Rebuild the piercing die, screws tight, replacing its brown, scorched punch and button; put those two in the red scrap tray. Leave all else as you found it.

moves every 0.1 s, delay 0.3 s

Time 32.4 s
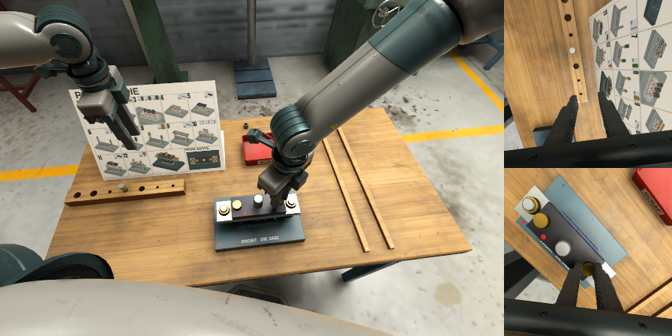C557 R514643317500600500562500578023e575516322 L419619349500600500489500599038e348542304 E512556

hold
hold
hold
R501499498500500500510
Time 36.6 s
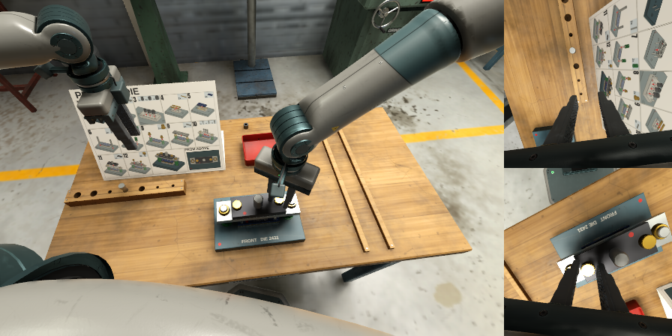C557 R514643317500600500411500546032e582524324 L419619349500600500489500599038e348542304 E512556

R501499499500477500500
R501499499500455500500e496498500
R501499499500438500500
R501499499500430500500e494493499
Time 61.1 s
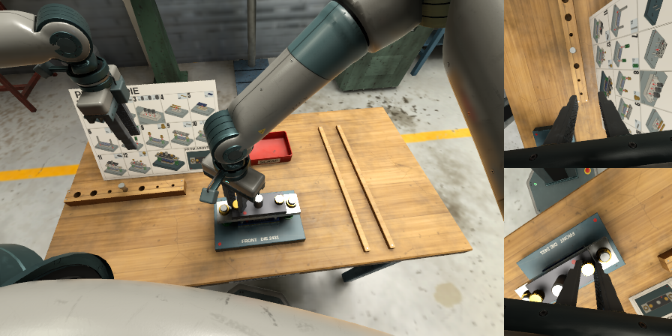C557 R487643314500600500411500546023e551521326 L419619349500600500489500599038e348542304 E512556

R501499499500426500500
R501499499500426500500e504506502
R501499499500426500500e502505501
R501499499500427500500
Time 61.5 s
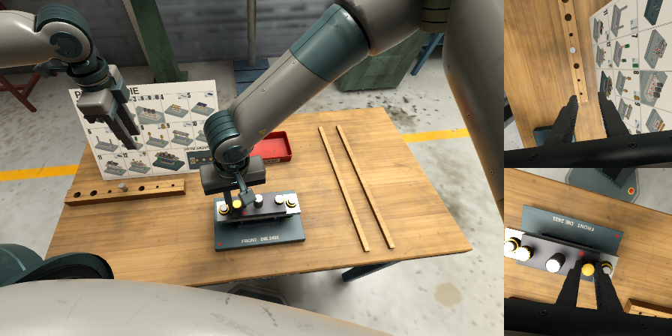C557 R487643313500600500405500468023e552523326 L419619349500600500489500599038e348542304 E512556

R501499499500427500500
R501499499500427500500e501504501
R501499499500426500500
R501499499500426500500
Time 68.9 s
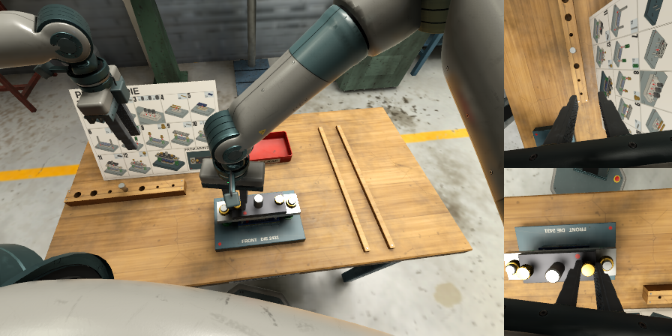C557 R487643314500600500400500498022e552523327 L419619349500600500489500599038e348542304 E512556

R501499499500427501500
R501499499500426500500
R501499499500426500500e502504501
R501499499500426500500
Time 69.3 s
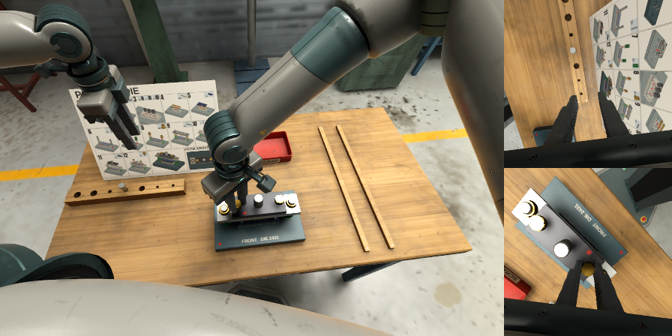C557 R487643314500600500434500425022e553524327 L419619349500600500489500599038e348542304 E512556

R501499499499427500500
R501499499500427500500e502504501
R501499498500427500500
R501499498500426500500
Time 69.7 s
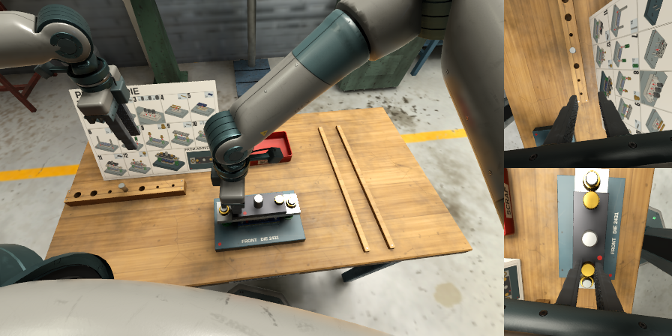C557 R487643314500600500511500401022e554525327 L419619349500600500489500599038e348542304 E512556

R501499498500426500500e502504501
R501499498500426500500
R501499498500426499500
R501499498500426499500e498501500
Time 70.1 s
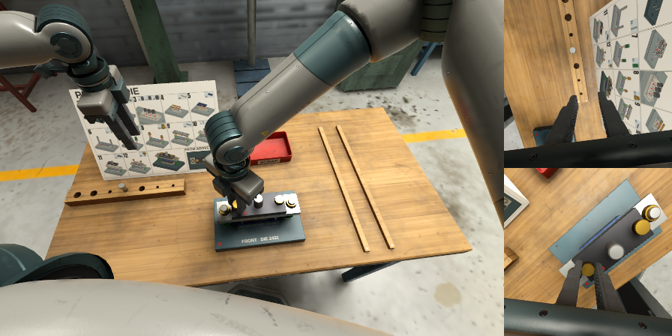C557 R487643314500600501581500441022e555526327 L419619349500600500489500599038e348542304 E512556

R501499498500427499500
R501499498500427499500
R501499498500427500500e501504501
R501499498500426500500
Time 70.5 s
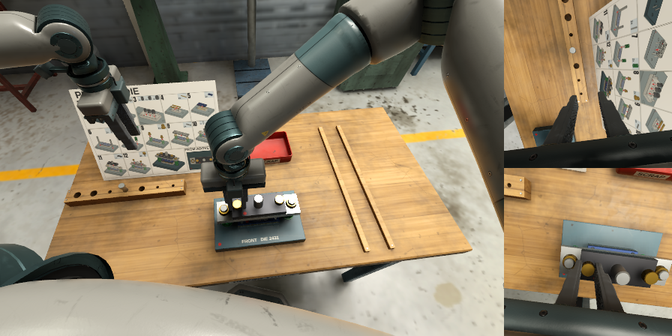C557 R487643313500600500598500520022e556527328 L419619349500600500489500599038e348542304 E512556

R501499499500430500500
R501499499500449500500
Re499501500
R501499499501489500500
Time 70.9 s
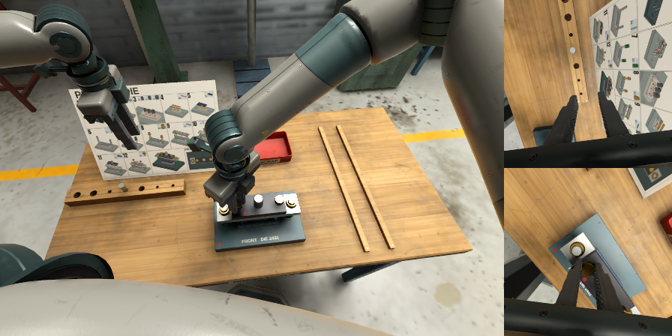C557 R487643313500600500552500585022e556528328 L419619349500600500489500599038e348542304 E512556

hold
hold
hold
R501499499500500500510
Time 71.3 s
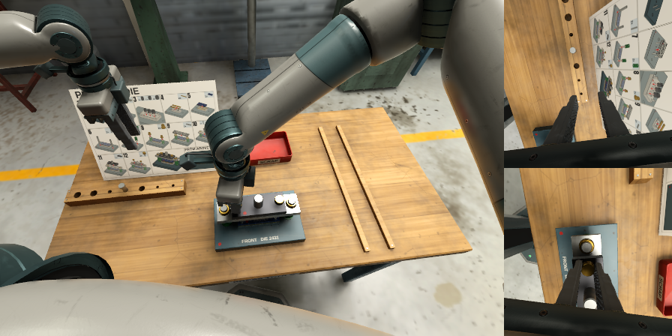C557 R487643314500600500510500599022e556528328 L419619349500600500489500599038e348542304 E512556

R501499499500500500509
hold
hold
R501499498501512500500
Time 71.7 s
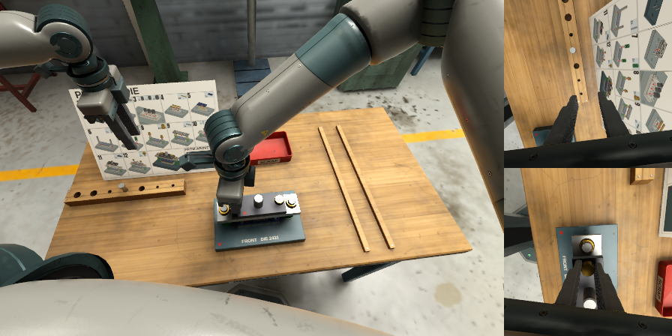C557 R487643314500600500509500600033e556528328 L419619349500600500489500599038e348542304 E512556

R501499498500534500500
R501499498500555500500e499500500
R501499499500568500500
R501499499500572500500e496498499
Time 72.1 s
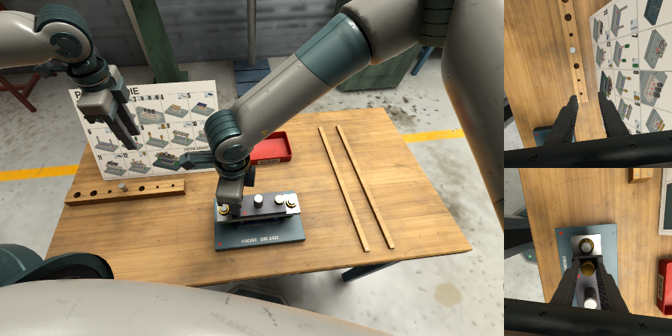C557 R487643313500600500515500599031e556528328 L419619349500600500489500599038e348542304 E512556

R501500499500573500500
R501500499500574500500
R501500499500574500500e498499500
R501499498500574500500
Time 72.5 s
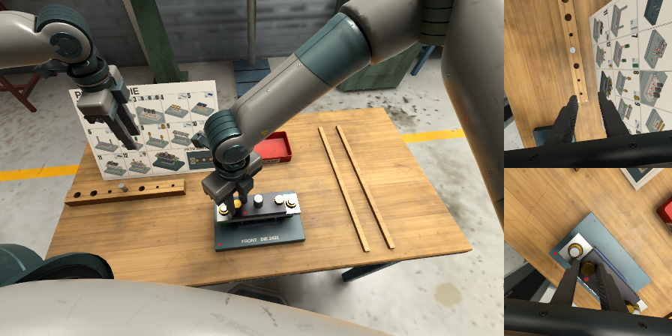C557 R487643313500600500578500563031e556527328 L419619349500600500489500599038e348542304 E512556

R501499498500573500500
R501499498500573500500e497499499
R501499499500573500500
R501499499500574500500
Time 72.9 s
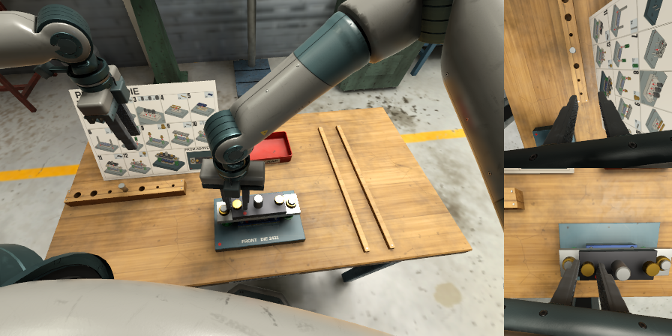C557 R487643314500600500599500485031e555527327 L419619349500600500489500599038e348542304 E512556

R500499499500574500500e498499500
R500499498500574500500
R501500498501573500500
R501500498501573500500e496497499
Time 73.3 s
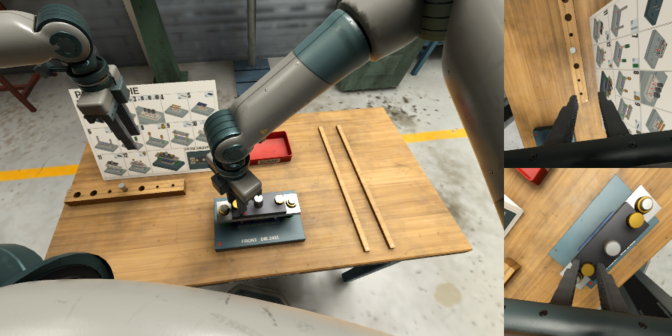C557 R487642314500600500556500417031e555526327 L419619349500600500489500599038e348542304 E512556

R501500499501573500500
R501499499500574500500
R501499499500574500500e498497499
R501499499500574500500
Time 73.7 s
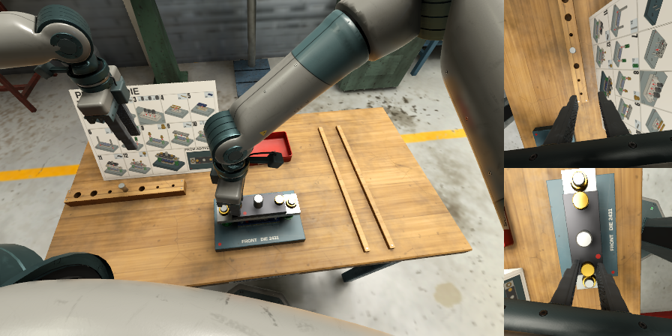C557 R487643313500600500477500403031e554525327 L419619349500600500489500599038e348542304 E512556

R501499499500573500500
R500499498500573500500
R501500498501573500500e496496499
R501500498501561500500
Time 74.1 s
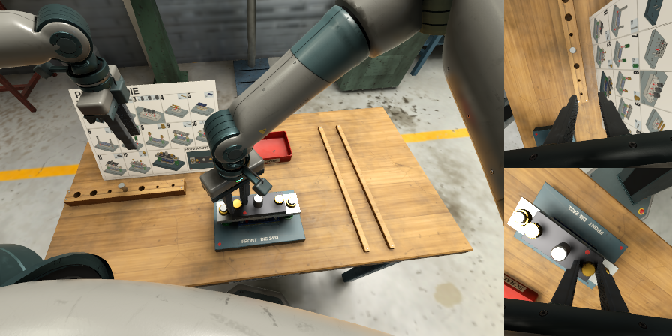C557 R487643314500600500412500452031e553524327 L419619349500600500489500599038e348542304 E512556

R501500499501539500500
hold
R501499499500506500500
hold
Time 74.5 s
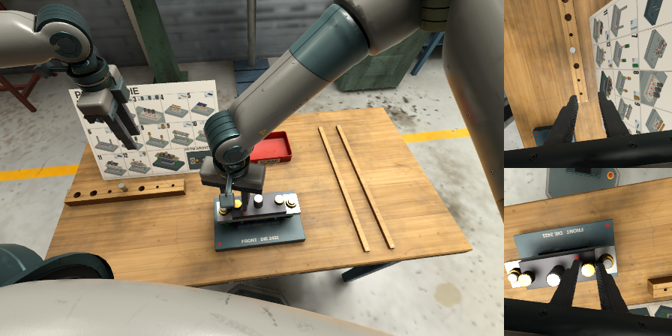C557 R487643313500600500403500526031e552522326 L419619349500600500489500599038e348542304 E512556

hold
R501499499500500500469
hold
hold
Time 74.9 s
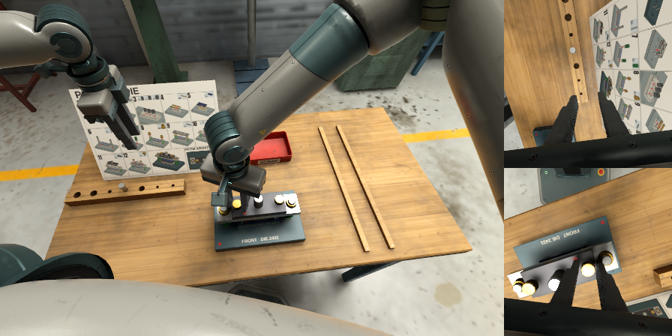C557 R487643313500600500406500535031e552522326 L419619349500600500489500599038e348542304 E512556

hold
R501499499500496500500
R501499499500477500500
R501499499500455500500e501503501
R501499498500437500500
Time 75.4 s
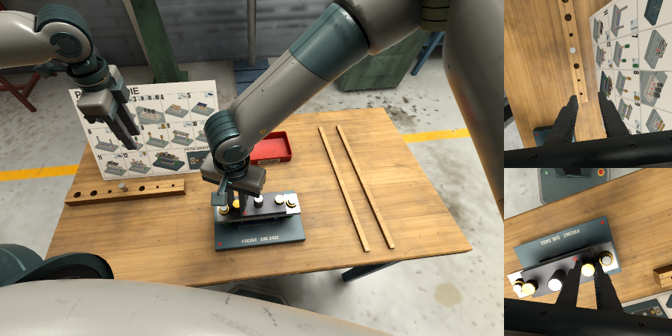C557 R487643314500600500406500535022e552522326 L419619349500600500489500599038e348542304 E512556

R501499498500430500500
R501499498500427500500e504505502
R501499499500427500500
R501499499500426500500e502503501
